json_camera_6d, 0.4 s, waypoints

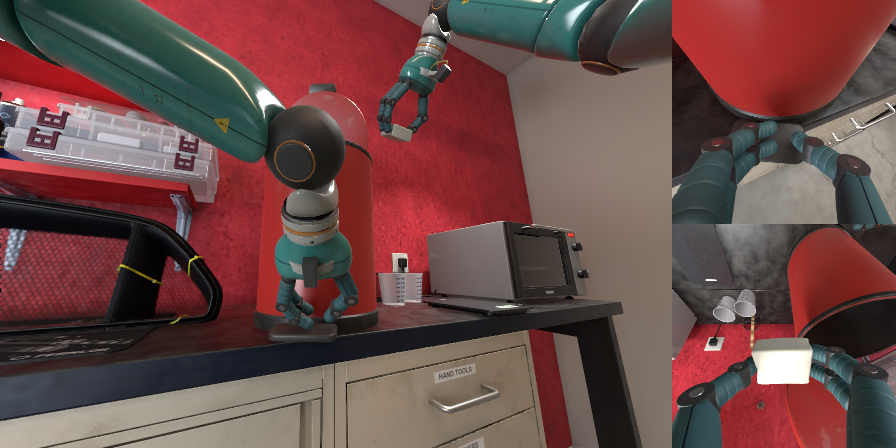R 146 -224 552, -32 87 38, -87 -11 -48, 50, tips 0 -34 146, 12 33 147, -12 33 147. L -26 130 338, 1 84 55, 100 0 -1, 15, tips 0 17 146, 12 -16 147, -12 -14 146. Camera 1014, 0 -98 21
{"right": {"position": [0.146, -0.224, 0.552], "rotation": [0.371, 0.487, -0.790, -0.870, -0.114, -0.479], "gripper": 0.050, "thumb": [0.000, -0.034, 0.146], "index": [0.012, 0.033, 0.147], "middle": [-0.012, 0.033, 0.147]}, "left": {"position": [-0.026, 0.130, 0.338], "rotation": [0.008, -0.548, 0.837, 1.000, -0.002, -0.011], "gripper": 0.015, "thumb": [0.000, 0.017, 0.146], "index": [0.012, -0.016, 0.147], "middle": [-0.012, -0.014, 0.146]}}

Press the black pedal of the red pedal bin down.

{"right": {"position": [0.052, -0.221, 0.549], "rotation": [0.384, 0.563, -0.732, -0.845, -0.106, -0.524], "gripper": 0.047, "thumb": [0.000, -0.032, 0.145], "index": [0.012, 0.032, 0.147], "middle": [-0.012, 0.032, 0.147]}, "left": {"position": [-0.026, 0.147, 0.333], "rotation": [0.002, -0.526, 0.850, 1.000, -0.012, -0.009], "gripper": 0.021, "thumb": [0.000, 0.017, 0.146], "index": [0.012, -0.016, 0.147], "middle": [-0.012, -0.028, 0.151]}}
